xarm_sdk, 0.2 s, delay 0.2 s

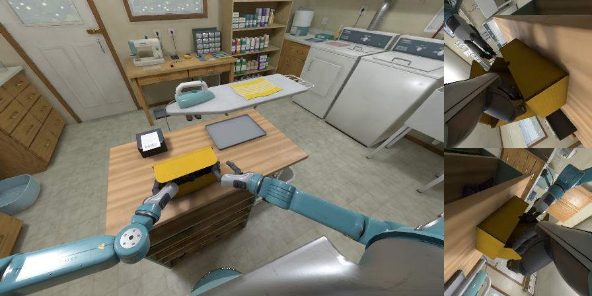R 448 -149 111, 98 -2 -22, 2 100 3, 24, tips 15 27 124, 22 66 126, 4 66 125. L 481 78 101, 96 21 -21, -22 97 -3, 0, tips 16 -41 123, 20 -55 125, 4 -54 124. Base. Head -20 46. Camera 129 -27 557, 65 -24 -72, -34 -94 0
right.set_servo_cartesian([447.6, -149.3, 110.8, 173.3, 77.4, 172.0])
right.set_gripper_position(212)
right.move_thumb(15.0, 27.0, 124.0)
right.move_index(21.6, 66.3, 125.6)
right.move_middle(4.0, 65.5, 125.5)
left.set_servo_cartesian([480.5, 78.0, 101.3, -172.8, 78.0, -160.1])
left.set_gripper_position(0)
left.move_thumb(15.8, -41.1, 122.7)
left.move_index(20.5, -54.8, 124.5)
left.move_middle(4.2, -54.1, 123.8)
base.move(0.0, 0.0, 0.0)
head.move(-20.0, 46.0)

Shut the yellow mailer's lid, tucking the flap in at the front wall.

right.set_servo_cartesian([466.5, -188.0, 158.5, 167.9, 59.9, 166.5])
right.set_gripper_position(108)
right.move_thumb(15.1, 33.0, 124.1)
right.move_index(21.6, 59.2, 125.6)
right.move_middle(4.0, 58.0, 125.5)
left.set_servo_cartesian([481.4, 77.6, 100.4, -173.4, 77.8, -160.7])
left.move_thumb(17.7, -52.4, 118.6)
left.move_index(20.3, -46.4, 121.5)
left.move_middle(4.3, -53.1, 123.5)
